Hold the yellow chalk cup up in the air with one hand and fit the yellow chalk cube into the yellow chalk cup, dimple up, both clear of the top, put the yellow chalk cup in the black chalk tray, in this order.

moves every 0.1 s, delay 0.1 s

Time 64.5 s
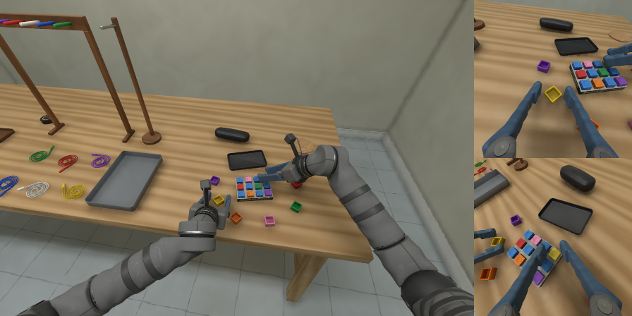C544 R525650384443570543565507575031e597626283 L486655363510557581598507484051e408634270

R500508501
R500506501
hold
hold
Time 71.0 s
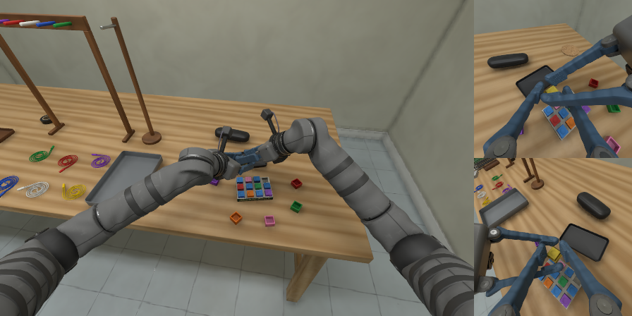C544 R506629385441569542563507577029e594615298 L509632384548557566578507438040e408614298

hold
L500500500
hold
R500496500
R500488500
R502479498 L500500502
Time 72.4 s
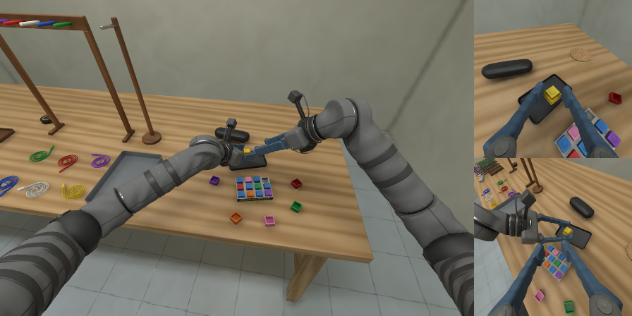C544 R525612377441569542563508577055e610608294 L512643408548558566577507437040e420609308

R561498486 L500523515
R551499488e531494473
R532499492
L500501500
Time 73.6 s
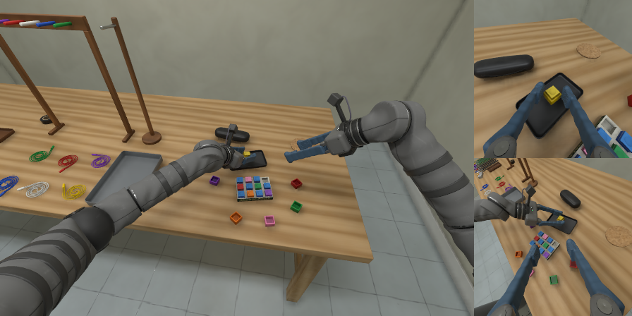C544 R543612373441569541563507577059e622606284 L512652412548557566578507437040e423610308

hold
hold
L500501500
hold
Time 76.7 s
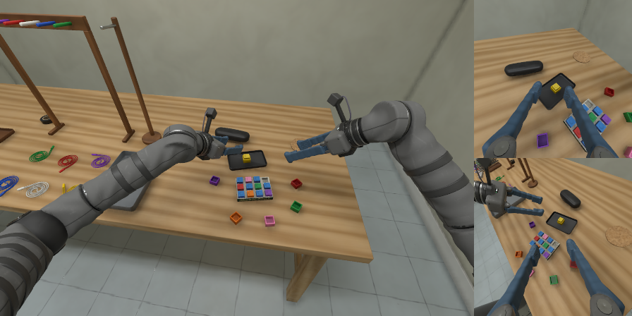C544 R543612373441569541563507577059e622606284 L498628399549557566578506437050e403605303

done
